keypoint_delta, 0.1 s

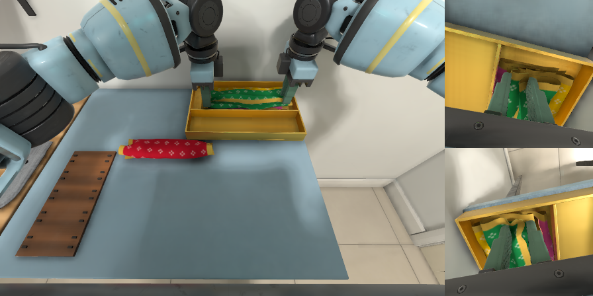R 176 333 417, -1 100 5, 0 5 -100, 22. L -42 333 406, 1 100 5, -1 -5 100, 22. Base. Head 0 54. Camera 373, 0 81 58, 100 0 0

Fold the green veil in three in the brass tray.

R500488500500500500500500500 L500488500 B500500500
